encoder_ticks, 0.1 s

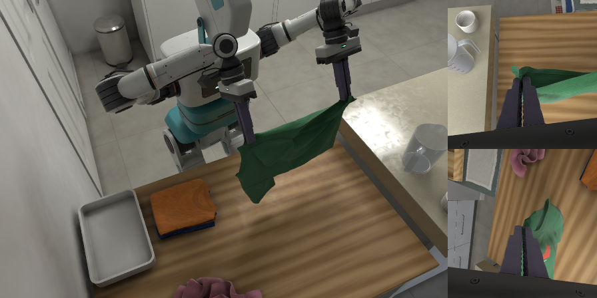R joints 136 33 -90 105 -78 96 166, 452 -121 1200, 54 -3 -84, -84 5 -54, 4. L joints 139 51 -96 107 -77 92 53, 472 222 1200, 53 -3 -85, -6 -100 0, 4. Torso joints 319. Base. Camera 967 -513 1952, -54 32 -78, 53 85 -2
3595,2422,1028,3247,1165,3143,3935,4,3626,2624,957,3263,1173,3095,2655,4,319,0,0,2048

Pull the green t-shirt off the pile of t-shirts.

3595,2425,1029,3250,1166,3142,3935,0,3626,2620,957,3261,1172,3095,2656,6,319,0,0,2075
